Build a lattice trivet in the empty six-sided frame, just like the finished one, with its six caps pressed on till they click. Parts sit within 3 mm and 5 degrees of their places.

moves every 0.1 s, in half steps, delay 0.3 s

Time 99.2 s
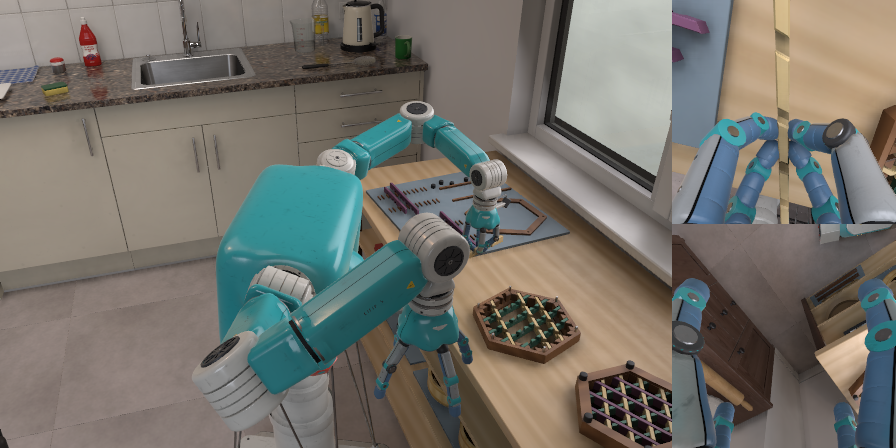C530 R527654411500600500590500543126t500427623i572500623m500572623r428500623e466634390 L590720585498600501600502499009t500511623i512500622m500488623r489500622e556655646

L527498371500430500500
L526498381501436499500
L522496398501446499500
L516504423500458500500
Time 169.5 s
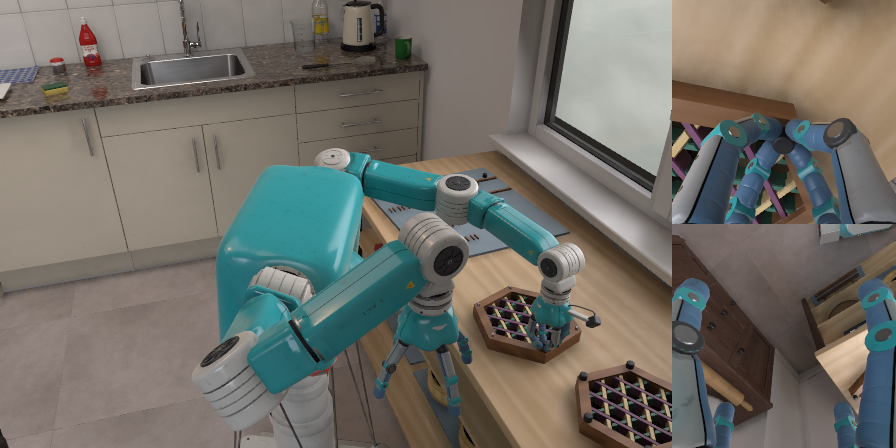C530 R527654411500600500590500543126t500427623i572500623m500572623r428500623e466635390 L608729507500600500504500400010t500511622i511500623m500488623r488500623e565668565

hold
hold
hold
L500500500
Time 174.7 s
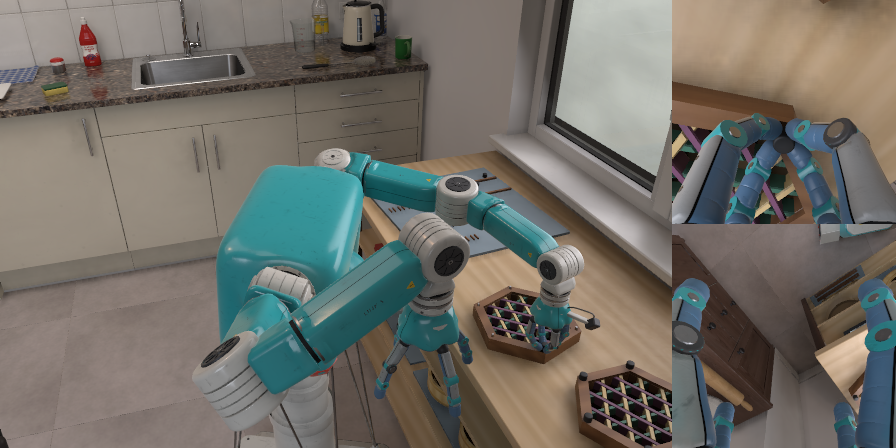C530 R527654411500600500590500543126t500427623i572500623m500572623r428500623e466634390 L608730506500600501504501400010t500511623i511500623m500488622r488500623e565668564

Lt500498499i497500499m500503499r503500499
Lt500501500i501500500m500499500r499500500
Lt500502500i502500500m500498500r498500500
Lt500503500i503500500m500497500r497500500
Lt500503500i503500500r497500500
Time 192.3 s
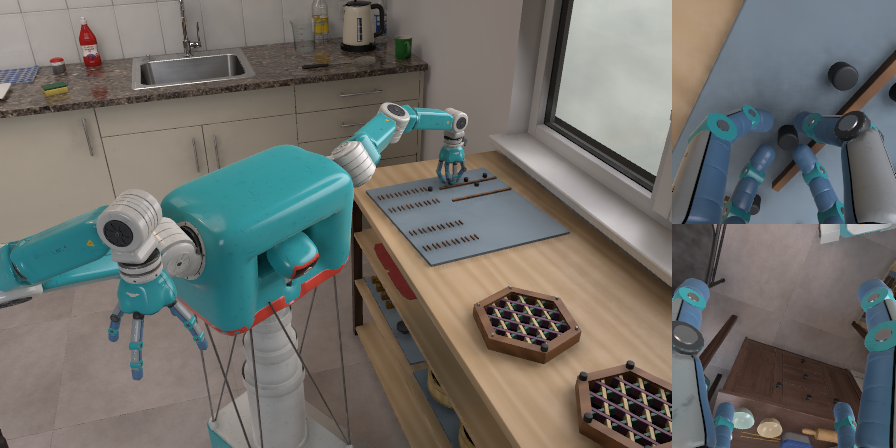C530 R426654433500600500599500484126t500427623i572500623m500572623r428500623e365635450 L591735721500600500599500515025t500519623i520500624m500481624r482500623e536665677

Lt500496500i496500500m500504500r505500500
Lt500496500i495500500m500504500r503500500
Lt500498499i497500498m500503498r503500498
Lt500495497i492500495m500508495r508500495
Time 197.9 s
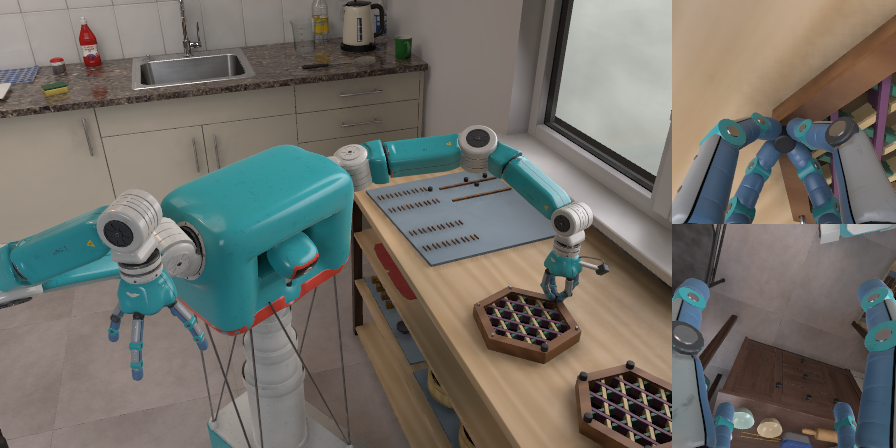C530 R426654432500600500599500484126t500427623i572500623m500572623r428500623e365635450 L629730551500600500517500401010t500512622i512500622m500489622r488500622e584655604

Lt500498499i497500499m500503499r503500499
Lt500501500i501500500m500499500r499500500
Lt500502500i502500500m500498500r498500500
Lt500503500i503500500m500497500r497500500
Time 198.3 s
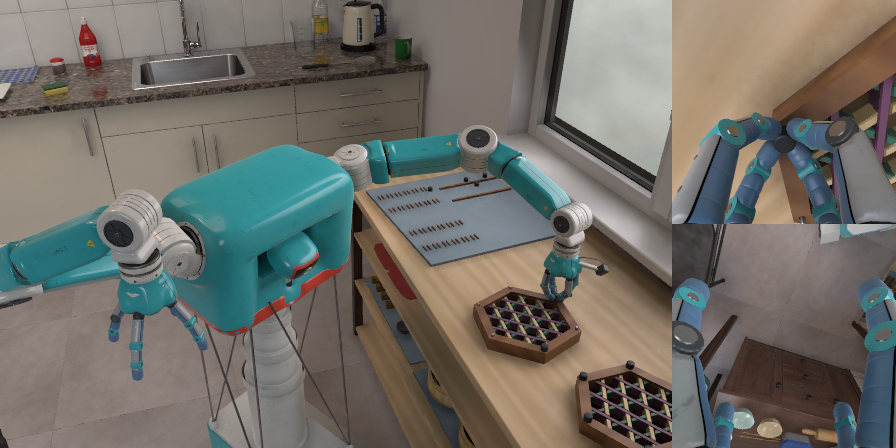C530 R426654432500600500599500484126t500427623i572500623m500572623r428500623e365635450 L629730551500600500517500401010t500512622i512500623m500488622r488500623e584655604

hold
Lt500501500
Lr498500500
L500494500
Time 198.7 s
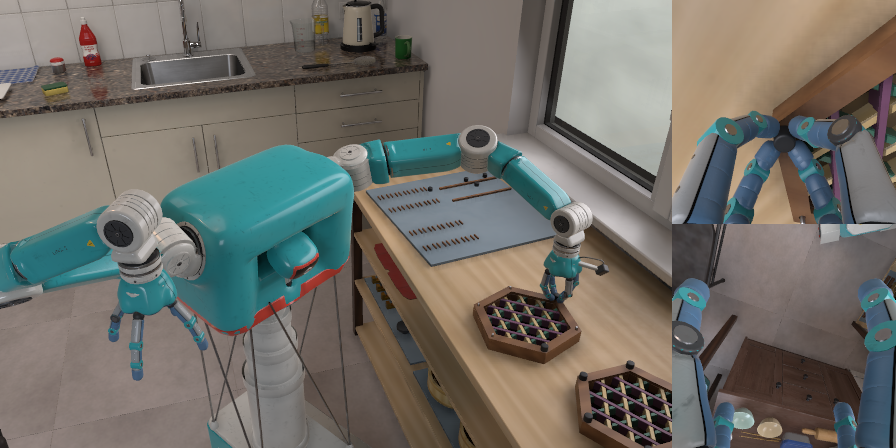C530 R426654432500600500599500484126t500427623i572500623m500572623r428500623e365635450 L629730551500600500517500401016t500515623i515500623m500486622r486500623e584655604

L499482501r499500500
L497472500t500497500i496500500m500503500r504500500
L497476500t500496500m500504500
L499488501t500496500i495500500r504500500
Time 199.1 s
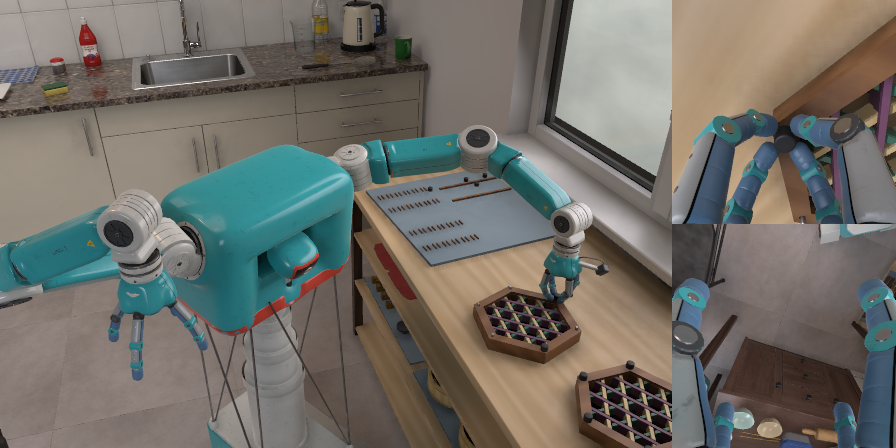C530 R426654432500600500599500484126t500427623i572500623m500572623r428500623e365635450 L629730551500600500517500401017t500516623i516500623m500485623r484500623e584654604

Lt500496500i495500500m500504500r505500500
Lt500496500i495500500m500504500r505500500
Lt500496500i495500500m500504500r505500500
L500500500t500496500i495500500m500505500r505500500
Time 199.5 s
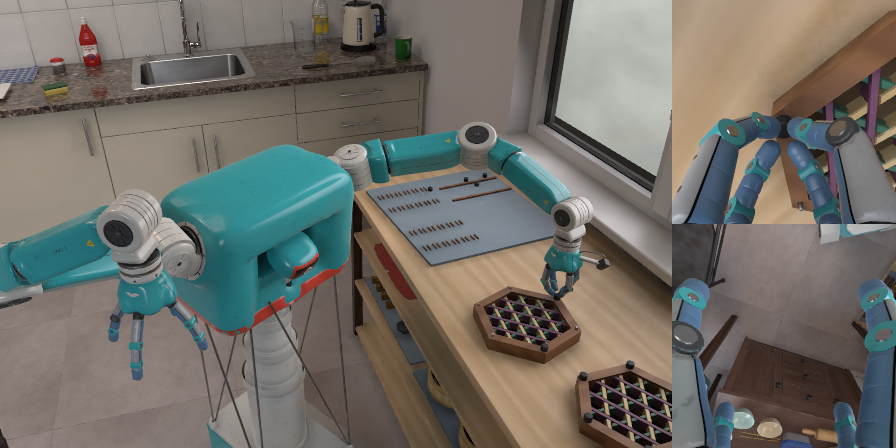C530 R426654432500600500599500484126t500427623i572500623m500572623r428500623e365635450 L629726551500600500517500401009t500511623i511500623m500488623r488500623e584653605

L500504500t500496500i494500500m500505500r505500500
L499506501t500495500m500505500r506500500
L499510501t500498499i495500497m500503498r504500498
L499516501t500496497i492500495m500506496r507500495
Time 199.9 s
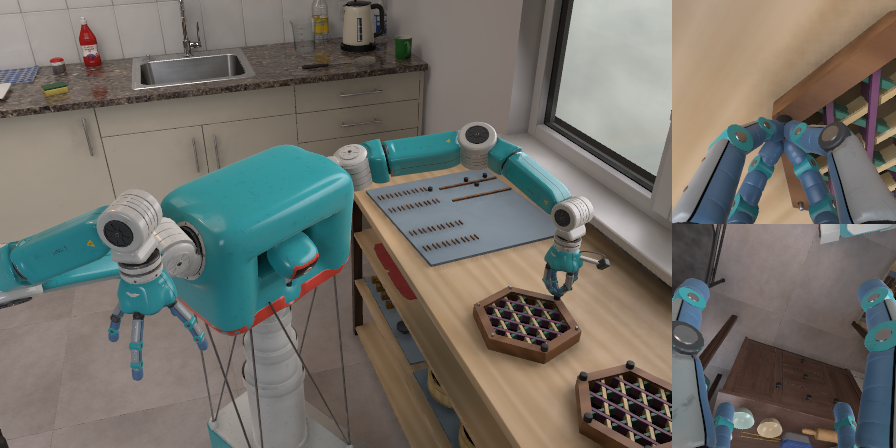C530 R426654432500600500599500484126t500427623i572500623m500572623r428500623e365635450 L629726551500600500517500401003t500508623i508500624m500491624r492500624e584653605

L499518501r507500495
hold
hold
L499506501
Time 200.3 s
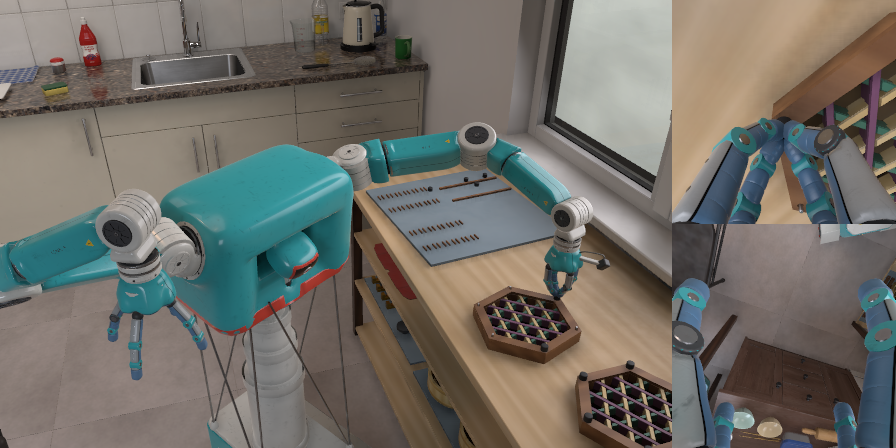C530 R426654433500600500599500484126t500427623i572500623m500572623r428500623e365635450 L629727551501600500517500402002t500507623i508500624m500492624r492500624e584653605

L499496501
L499482501
L499468501
L499468501
L497476500
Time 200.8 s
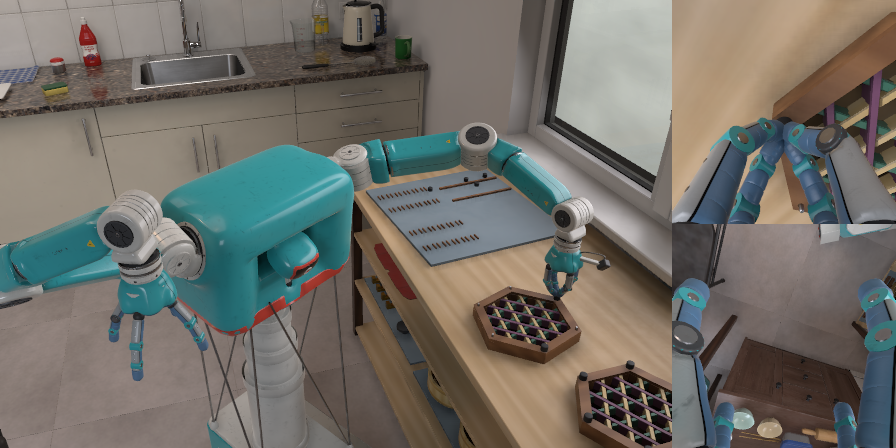C530 R426654432500600500599500484126t500427623i572500623m500572623r428500623e365635450 L629725551500600500517500401001t500507623i507500624m500492623r493500623e584653605

hold
L499494501
hold
hold
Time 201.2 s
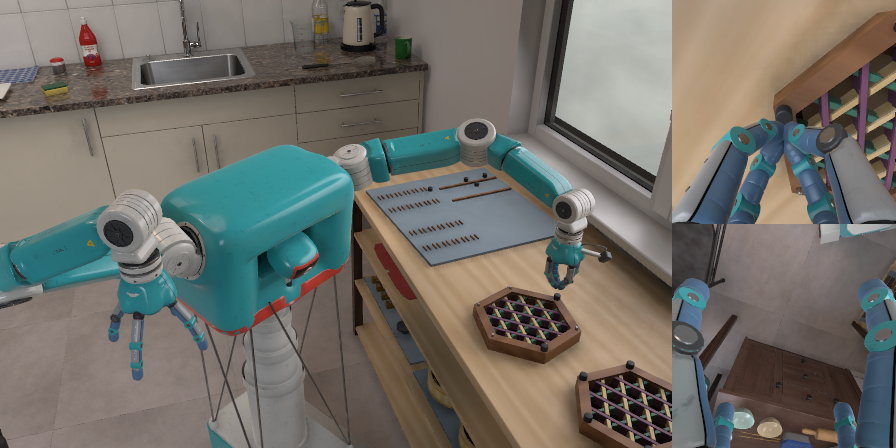C530 R426654432500600500599500484126t500427623i572500623m500572623r428500623e365635450 L629721551500600500517500401001t500507623i507500624m500492623r493500623e583651605

B501500501
B506500510
L500498500t500497498 B516500527
R504498498 L501500501i493500496 B526501545
L504502501 B531502556
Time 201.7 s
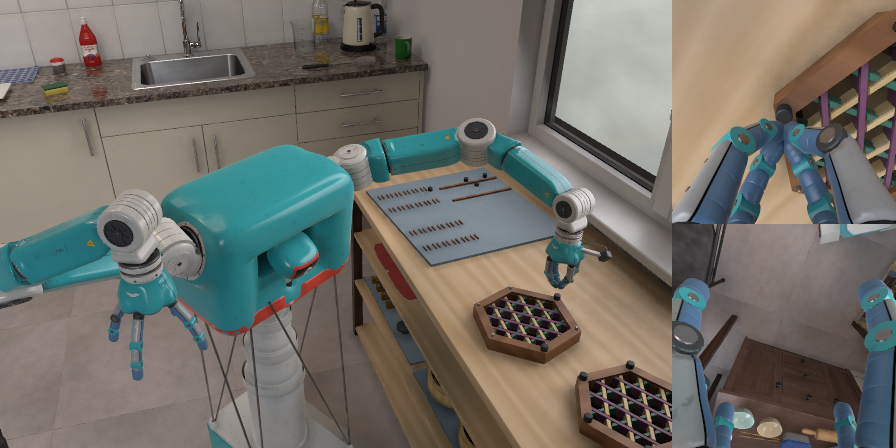C530 R427654432500600500599500485126t500427623i572500623m500572623r428500623e366635448 L629720552500600500518500402001t500507623i507500624m500492623r493500623e584651606

R503498500 B531503557
Li494500497 B527504541
B519507516
R494498500 L498496496t500497498
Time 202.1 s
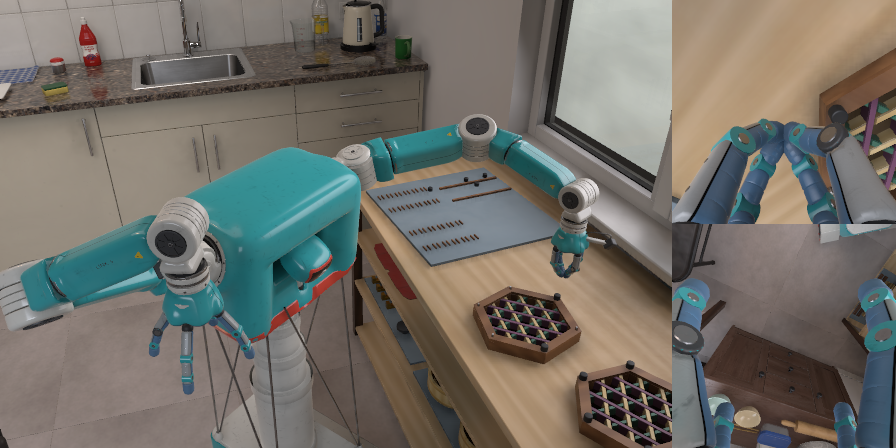C530 R460654421500600500600500502126t500427623i572500623m500572623r428500623e396634427 L638721574500600500534500406001t500507623i507500624m500492623r493500623e584651619

hold
hold
L500500503
hold
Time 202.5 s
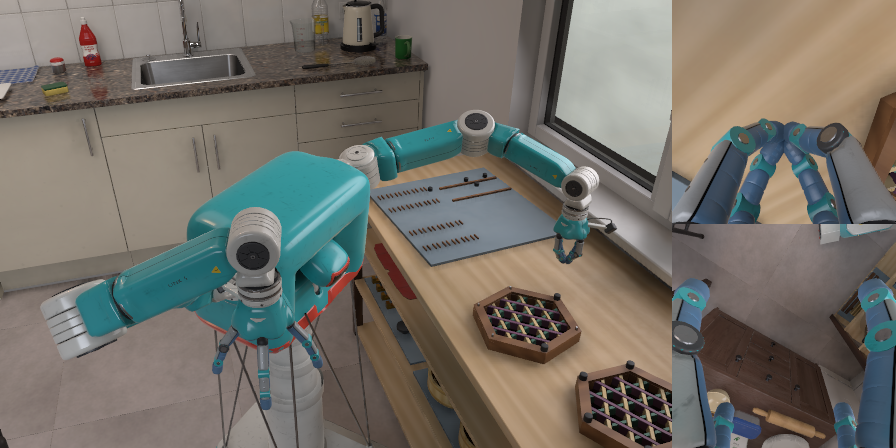C530 R466654418500600500600500505126t500427623i572500623m500572623r428500623e403635423 L641720575500600500537500407001t500508623i507500624m500492623r493500623e586651619

hold
hold
hold
hold
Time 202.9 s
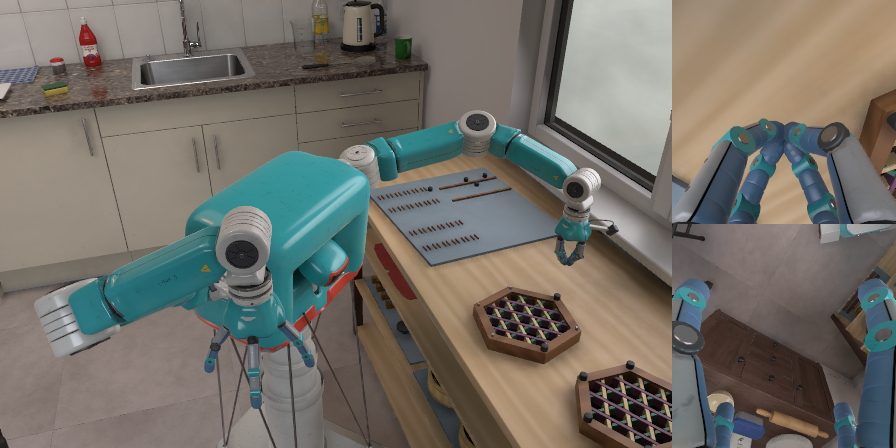C530 R467654418500600500600500505126t500427623i572500623m500572623r428500623e403635423 L641721575500600500537500407001t500508623i507500624m500492623r493500623e586651620

hold
L492496512500496500500t500498499i495500497m500504497r506500497 B500500500
L486498525500490500500t500502499i500500498m500499498r500500498
L476498548500482500500t500509500i509500499m500492499r492500499
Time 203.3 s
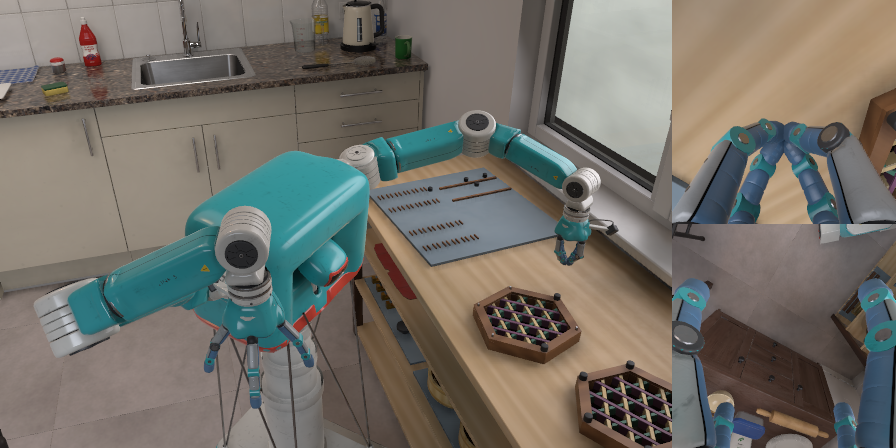C530 R467654418500600500600500505126t500427623i572500623m500572623r428500623e403634423 L641721575500600500537500407001t500508623i507500624m500492623r493500623e586651620

L465498568500474500500t500512501i513500500m500488501r488500500
L454498590500466500500t500510501m500490501
L446498605500460500500i507500501
L441498613500456500500t500501500
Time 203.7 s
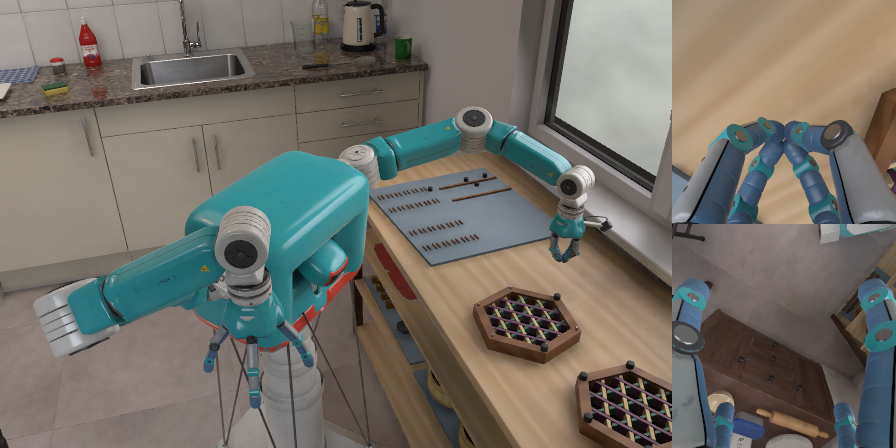C530 R467654418500600500600500505126t500427623i572500623m500572623r428500623e403634423 L637721583500600501546500411010t500513622i510500622m500489622r490500622e582648630

L439500615499456501500
L439500618499456501500
L441500616500456500500
L441500613500456500500
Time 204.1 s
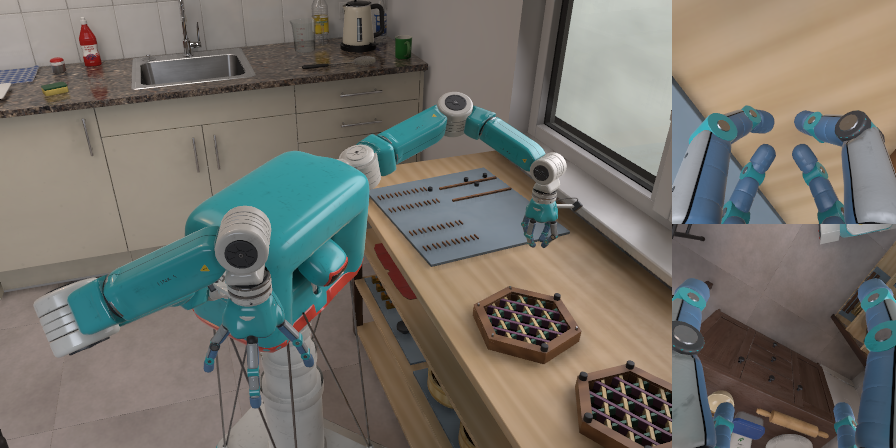C530 R467654418500600500600500505126t500427623i572500623m500572623r428500623e403634423 L626721606501600500571500429025t500520623i519500623m500481623r481500623e569645651

L441500613499456501500
L441502616500456503500
L441502616501456501500e413502546
L441500616500456500500e413506540
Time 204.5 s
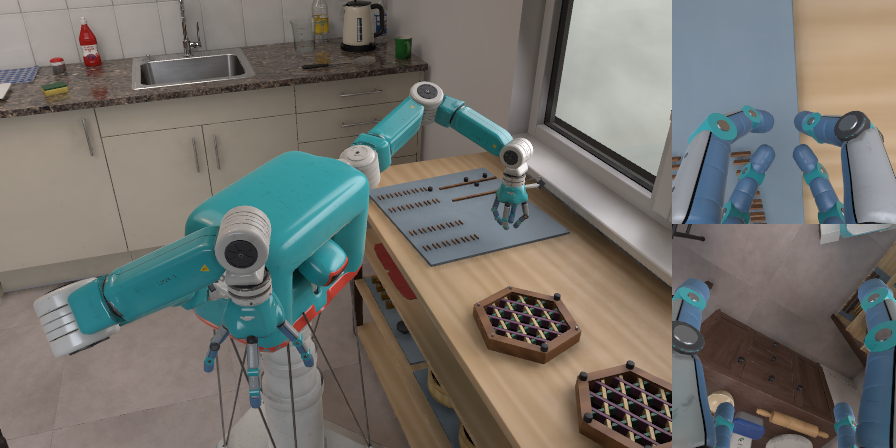C530 R467654418500600500600500505126t500427623i572500623m500572623r428500623e403634423 L613722631501600500590499457025t500520623i519500623m500481623r481500623e551644667

L442500612500458500500e415504531
L441500613500456500500e423500522
L442500615500456500500e429500516
L441500616500456500500e437500510
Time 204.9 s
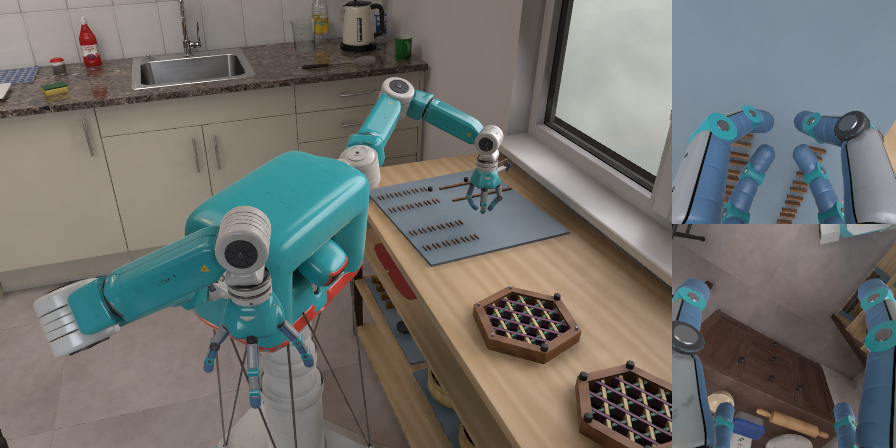C530 R467654418500600500600500505126t500427623i572500623m500572623r428500623e403634423 L600722656501600500599499489025t500520623i519500623m500481623r481500623e532645676

L439502615500456503500e446498506
L442500612500458503500e462488501
L445500609500458500500e480470493
L451500596501464499500e497464489
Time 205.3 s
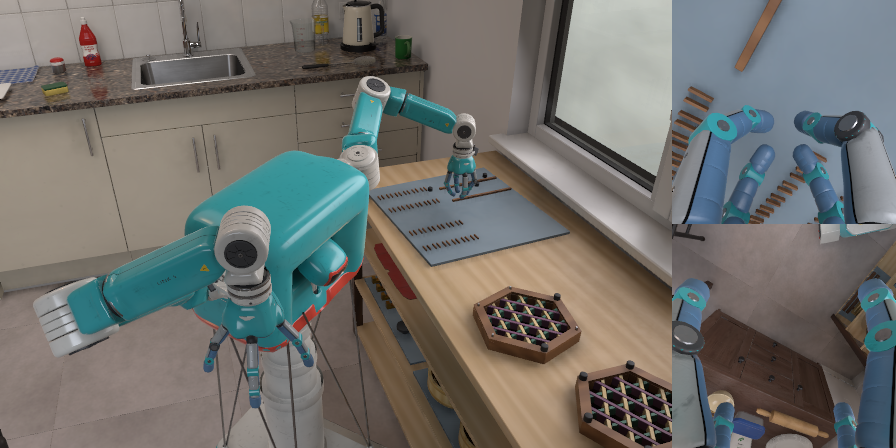C530 R467654418500600500600500505126t500427623i572500623m500572623r428500623e403635423 L587723681500600500598500522025t500520623i519500623m500481623r481500623e517644679

L460500577500472500500e507474490
L474508552500480500500e514486494
L485518532501488501500e515498498
L492522515
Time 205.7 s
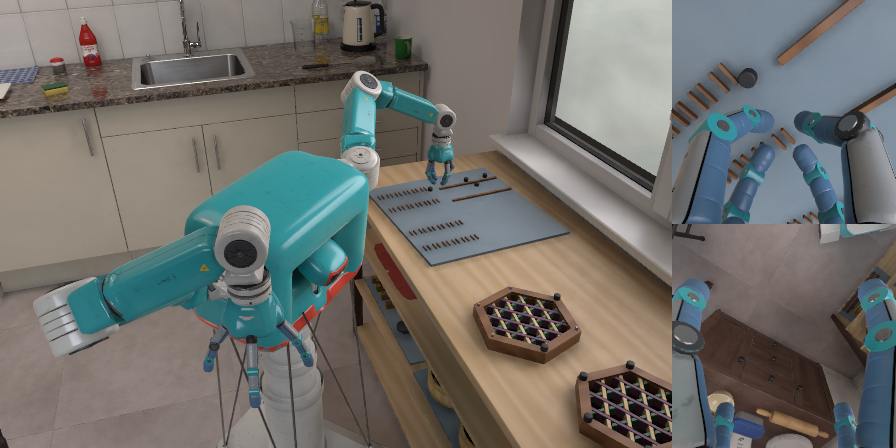C530 R467654418500600500600500505126t500427623i572500623m500572623r428500623e403634423 L574723704500600499586500551025t500520623i519500623m500481623r481500623e515639677

L499520504500498500500
hold
L500502500
hold
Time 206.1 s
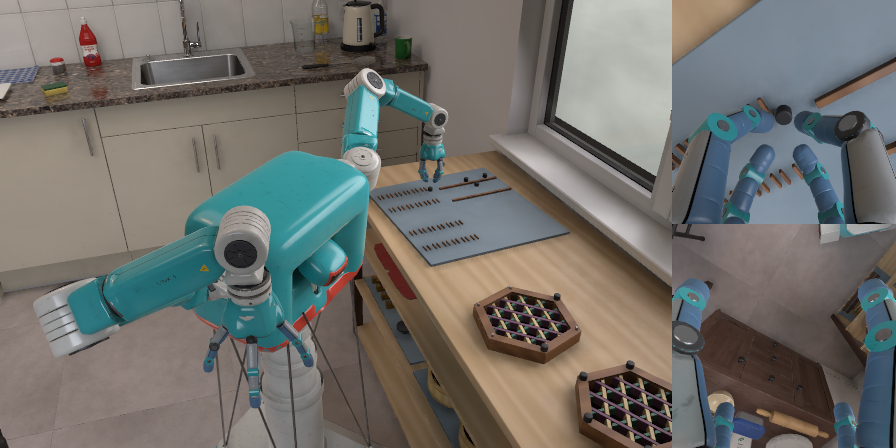C530 R467654418500600500600500505126t500427623i572500623m500572623r428500623e403635423 L572728709500600500583500556025t500520623i519500623m500481623r481500623e518639677

hold
L500508494
L501518490e511496497
L501522493e517496496
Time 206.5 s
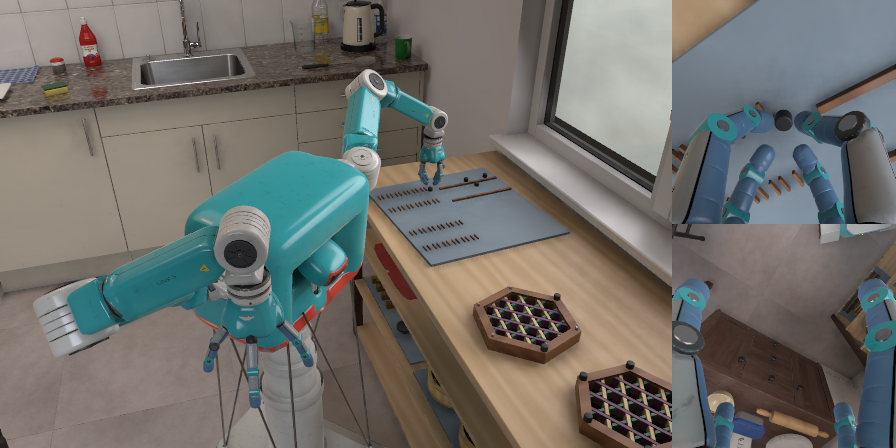C530 R467654418500600500600500505126t500427623i572500623m500572623r428500623e403635423 L572728709500600500583500556025t500520623i519500623m500481623r481500623e518639677

L501522499e518500498
L500518500e513502498
L501514499501500499500t500496500i495500500m500504500r504500500
Lt500495500i494500500m500505500r505500500
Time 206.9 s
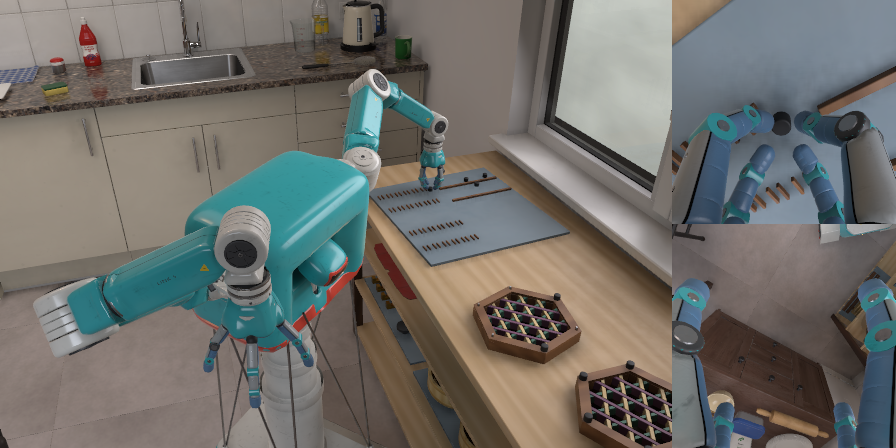C530 R467654418500600500600500505126t500427623i572500623m500572623r428500623e403634423 L573733707500600500583500556025t500520623i519500623m500481623r481500623e521639676

L500502500t500495500r505500500
Lt500495500i494500500m500505500r505500500
Lt500495500i494500500m500505500r505500500
Lt500495500i494500500m500505500r506500500
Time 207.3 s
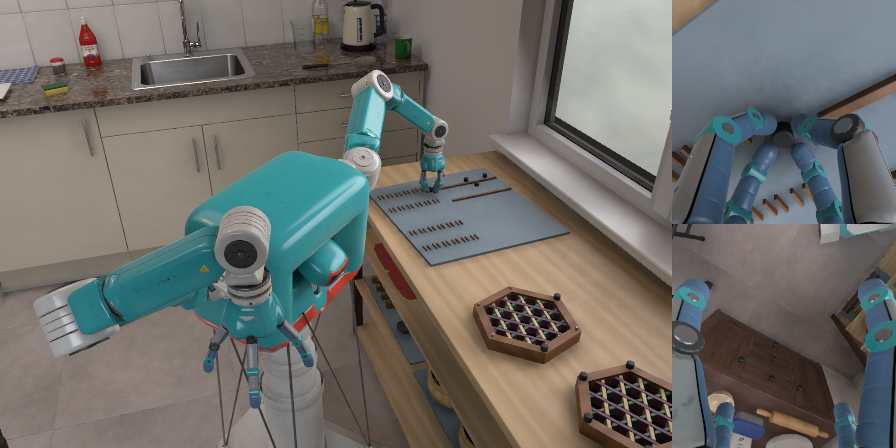C530 R467654418500600500600500505126t500427623i572500623m500572623r428500623e403635423 L573735707500600501583499556016t500515623i514500623m500485623r485500623e522639676

Lt500498499i496500498m500504498r504500498
Lt500495496i491500494m500509494r509500494
Lt500491494i486500491m500514492r514500491
hold
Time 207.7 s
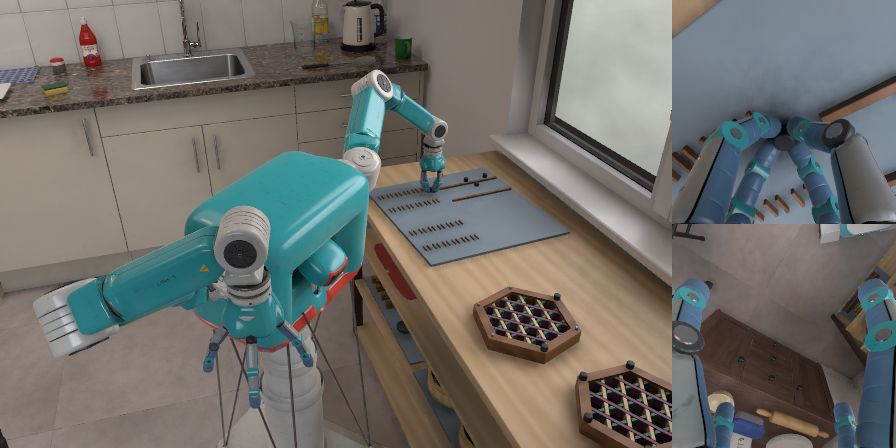C530 R467654418500600500600500505126t500427623i572500623m500572623r428500623e403635423 L573735707500600501583499556012t500512624i512500625m500486624r487500625e522639676

Lm500512494
L500486500
L500468500
L501452493500502500500
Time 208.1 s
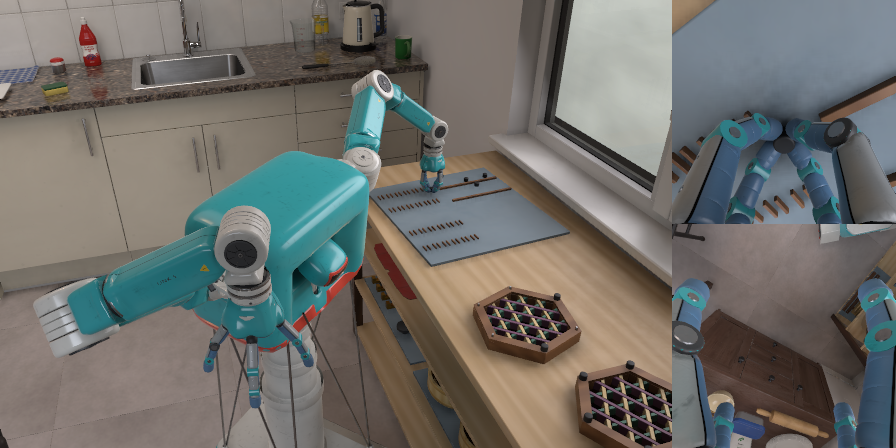C530 R467654418500600500600500505126t500427623i572500623m500572623r428500623e403635423 L573735707500600500583500556010t500512623i511500623m500488622r488500623e523639676

L505442480500504500500
L511450461500508500500
L519472437499514501500
L528490412499518501500e500490494
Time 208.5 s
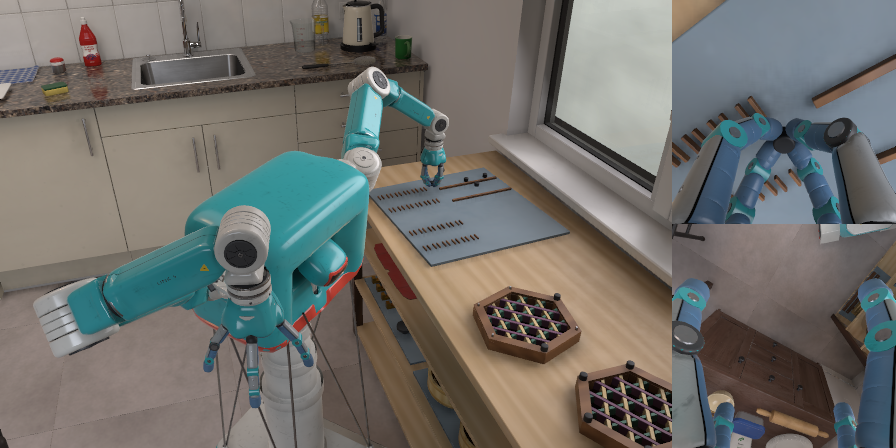C530 R467654418500600500600500505126t500427623i572500623m500572623r428500623e403635423 L574725704500600501584499554010t500512622i511500623m500488622r488500623e519635675

L534496393500522500500e507494495
L538496381499526499500e517494496
L538498378499526499500e528498496
L539500376500526500500e539504495
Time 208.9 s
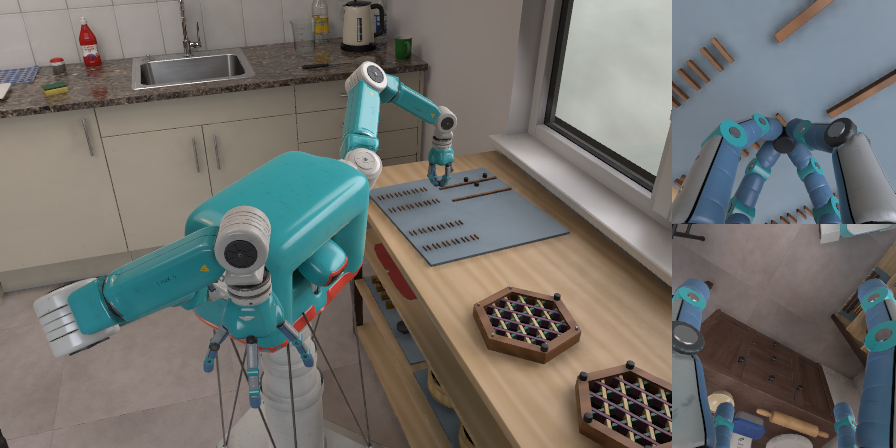C530 R467654418500600500600500505126t500427623i572500623m500572623r428500623e403635423 L580723684500600501591500541010t500512622i511500623m500488622r488500623e518632674

L538498378499524501500e547510496
L538496378497524500500e555516496
L538498378499526499500e563522493
L539498379500526500500e573528488
